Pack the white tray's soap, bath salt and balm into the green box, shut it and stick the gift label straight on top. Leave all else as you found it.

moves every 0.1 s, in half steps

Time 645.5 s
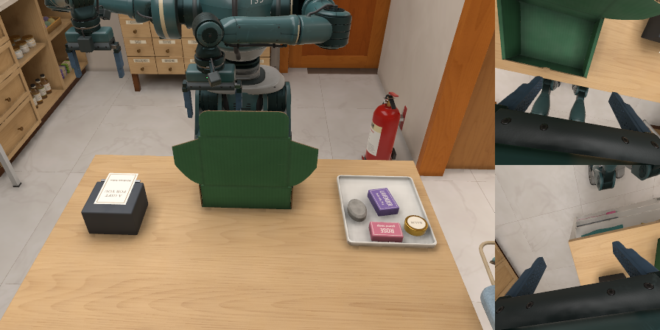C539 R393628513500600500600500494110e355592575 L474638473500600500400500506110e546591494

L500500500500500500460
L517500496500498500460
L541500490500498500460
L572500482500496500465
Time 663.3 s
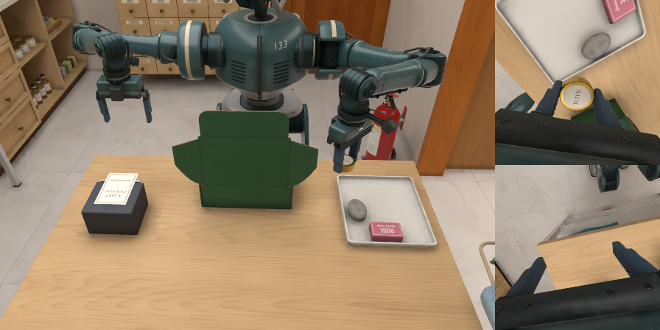C539 R410656500500600500600500494110e372621561 L551660450500600500424500436050e609619496

L390496547501556502500
L389500538500556500500
L386500533500556500500e423486462
L386500533500556500500
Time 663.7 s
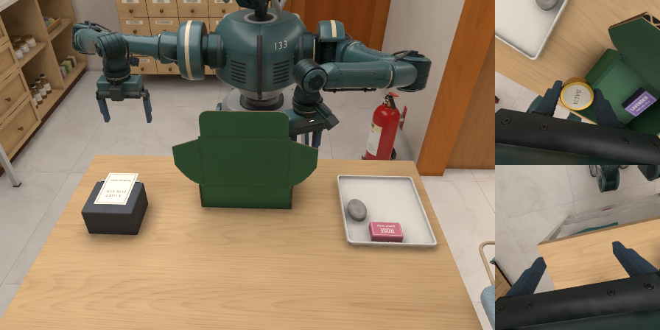C539 R410656500500600500600500494110e372621561 L526660459500600500404500474050e595617487

L387500532501552502500
L391506527501542502500
L399510520500530500500
L419512512
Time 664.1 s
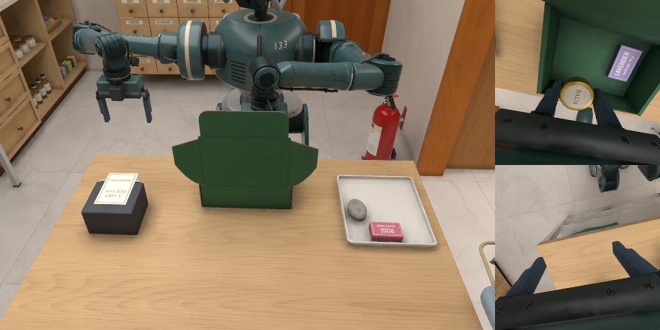C539 R410656500500600500600500494110e372621561 L502661466501600500400501506050e575617481

L444510505498504501500
L473506503
hold
L500500500
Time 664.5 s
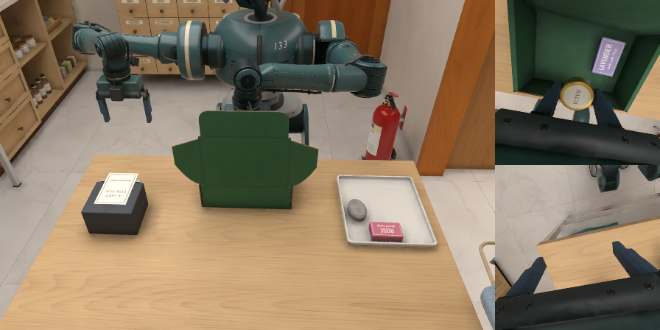C539 R410656500500600500600500494110e372621561 L495662467500600500400500508050e568617480

hold
L500504500
L500528500
L502552499
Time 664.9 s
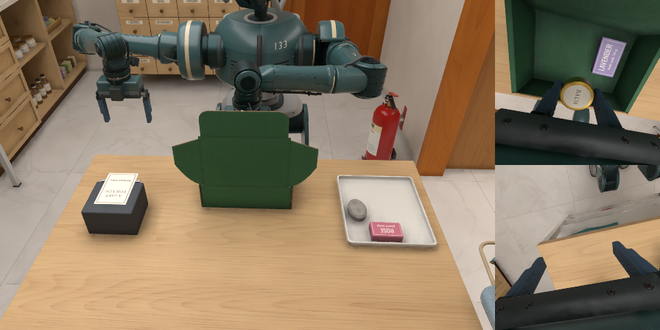C539 R410656500500600500600500494110e372621561 L495665467500600500400500508050e568619480

L502568499
L500574500
L498568501
L500554500
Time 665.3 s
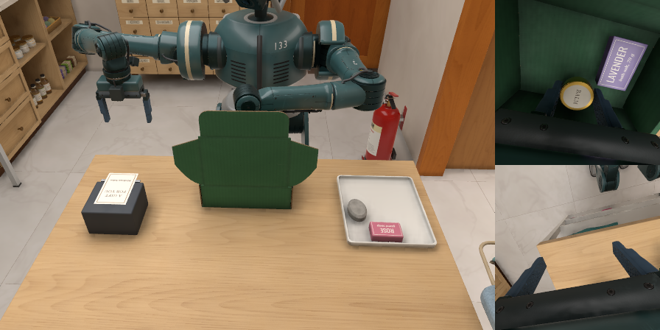C539 R410656500500600500600500494110e372621561 L495680467500600500400500508050e569626479

L500532500
L500512500500500500510
L500502500
hold
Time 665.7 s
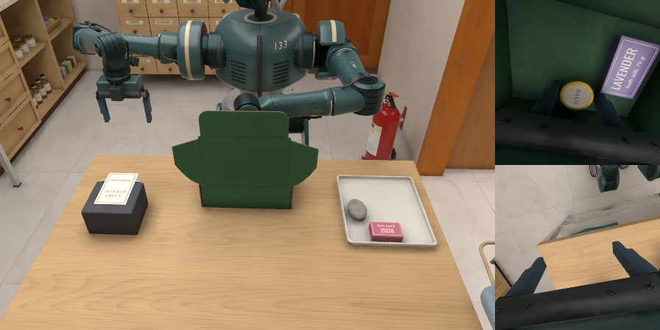C539 R410656500500600500600500494110e372621561 L495684466500600500400500508060e569629479

hold
hold
hold
L500472500
L500442500
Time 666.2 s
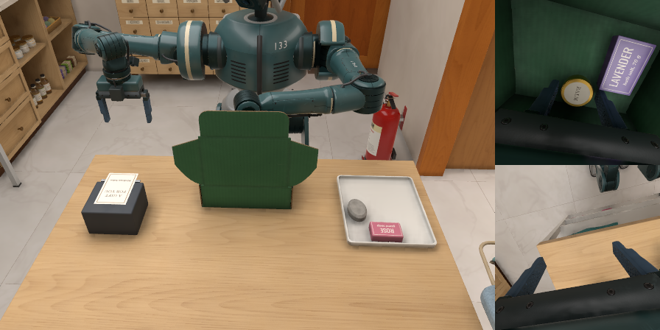C539 R410656500500600500600500494110e372621561 L495680466500600500400500508060e569628479

L500416500
L506404498500500500525
L538422489e531454511
L578452481e564472514
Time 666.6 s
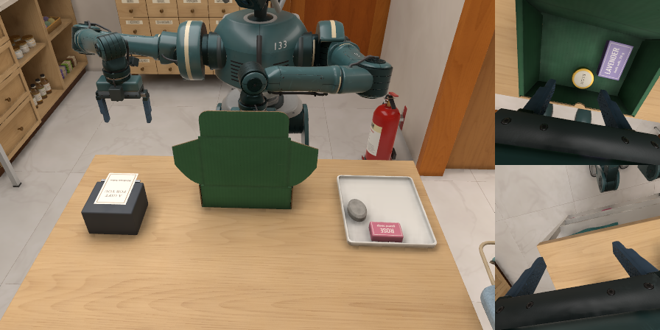C539 R410656500500600500600500494110e372621561 L501663465500600499400500508075e572618481

L601478475
L610494472
L612500471502502499500
L612500471
